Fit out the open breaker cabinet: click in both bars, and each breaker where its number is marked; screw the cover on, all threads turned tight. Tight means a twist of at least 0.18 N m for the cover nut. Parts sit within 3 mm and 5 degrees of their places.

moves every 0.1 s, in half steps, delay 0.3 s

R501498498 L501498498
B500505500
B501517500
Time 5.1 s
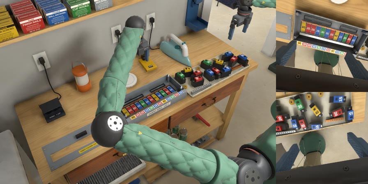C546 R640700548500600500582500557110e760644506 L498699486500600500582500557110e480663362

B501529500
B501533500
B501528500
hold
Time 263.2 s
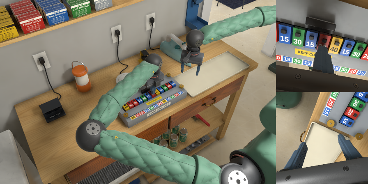C546 R569727500500600500406500533070e692658530 L519749485500600500583500555000e460689373

L504512501
L504512501
L502508499
L502510499
L502516499
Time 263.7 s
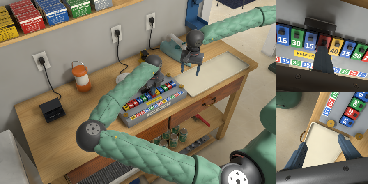C546 R569727500500600500406500533070e692658530 L519752485500600500583500555000e460690374

L502522499
L502528499
L502528499
hold
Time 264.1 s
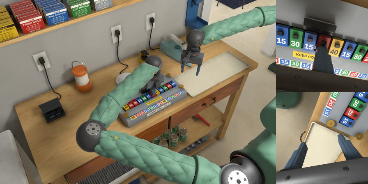C546 R569727500500600500406500533070e691658530 L519752485500600500583500555000e459691374

hold
hold
L502512499
L502496499
L502488499
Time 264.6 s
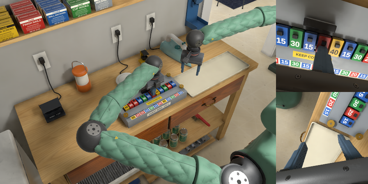C546 R569727500500600500406500533070e691658530 L519752485500600500583500555000e459691375

L499482496e502492499
L480482481
L464490469
L470504476
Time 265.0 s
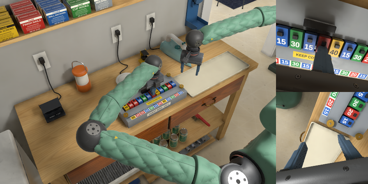C546 R569727501500600499406500533070e692658530 L519752486500600500583500555000e460690374

L489514491
L500518500
L503516503
L502518501
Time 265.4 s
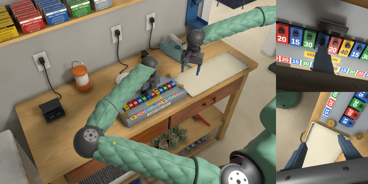C546 R569726500500600500406500533070e692658530 L513751481500600500583500555000e458692368

L502524501
L502526501
hold
hold
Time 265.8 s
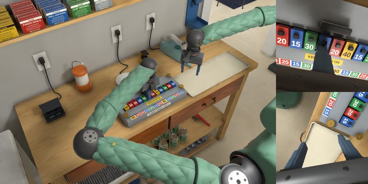C546 R569727500500600500406500533070e691658530 L513752481500600500583500555000e458693368

hold
L502488501e504492507
L501450498e506478500
L492410479e506468477
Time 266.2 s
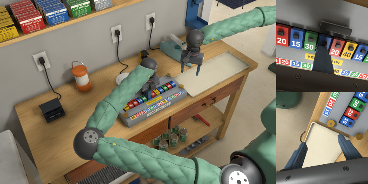C546 R569727500500600500406500533070e691658530 L513752481500600500583500555000e458693368

L481398451501500502540
L466420420501500502540
L452454402500500500540
L441474392499500498540e488524391
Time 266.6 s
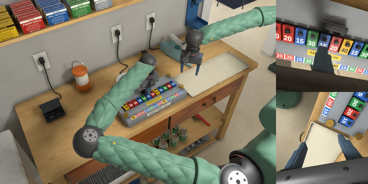C546 R569727501500600499406500533070e692658530 L511741479500600500583500555000e459687362

L441476394500500500540
L446476395500500500524
L452478404498500501500
L463480423e503526432
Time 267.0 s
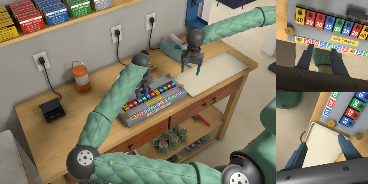C546 R569727500500600500406500533070e692658530 L500731458500600501583500555056e456691337

L476486449e504514457
L488492474
hold
hold
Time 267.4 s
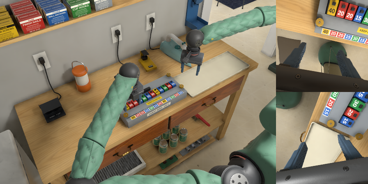C546 R569727500500600500406500533070e692658530 L490727440500600500583500555070e457697320

hold
hold
hold
hold
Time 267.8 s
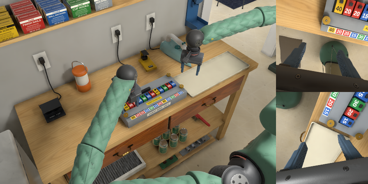C546 R569727500500600499406500533070e692658530 L489727438500600500583500555070e457697318

L506496498
hold
hold
hold
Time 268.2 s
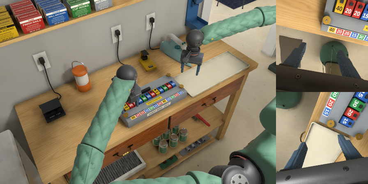C546 R569727500500600500406500533070e692658530 L489727437500600500583500555070e457697318

hold
hold
hold
hold
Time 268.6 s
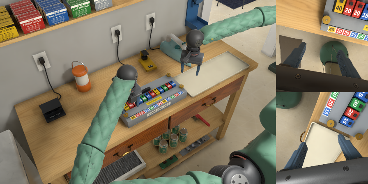C546 R569727500500600500406500533070e692658530 L489727437500600500583500555070e457697318

hold
hold
hold
hold
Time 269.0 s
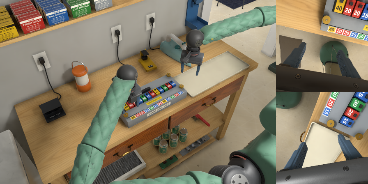C546 R569727500500600500406500533070e692658530 L489727437500600500583500555070e457697318

done
